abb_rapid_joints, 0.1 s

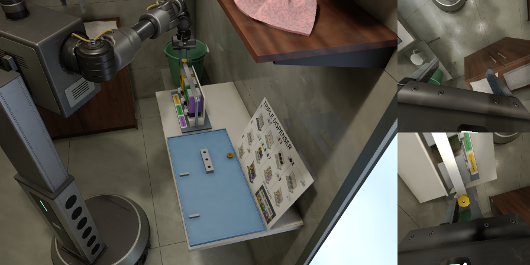R joints 87 2 -118 31 -72 22 88, 681 -194 1055, 0 0 -100, -58 82 0, 25. L joints 125 36 -126 98 -73 25 147, 540 330 1261, 0 0 -100, 0 100 0, 110. Torso joints 934. Camera -493 -888 1941, 62 32 -72, 47 -88 1
T_ROB_R: MoveAbsJ [87.4,1.8,-117.8,30.8,-72.3,22.0,87.8], vmax, fine, tool0;
T_ROB_R: g_MoveTo 25.0;
T_ROB_L: MoveAbsJ [125.0,36.5,-126.0,98.0,-72.8,25.4,146.6], vmax, fine, tool0;
T_ROB_L: g_MoveTo 110.0;
Set_torso [934.0];

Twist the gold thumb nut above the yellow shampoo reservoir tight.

T_ROB_R: MoveAbsJ [86.9,1.1,-117.6,28.9,-72.9,22.1,117.1], vmax, fine, tool0;
T_ROB_R: g_MoveTo 15.0;
T_ROB_L: MoveAbsJ [125.0,36.4,-126.0,97.9,-72.7,25.4,146.6], vmax, fine, tool0;
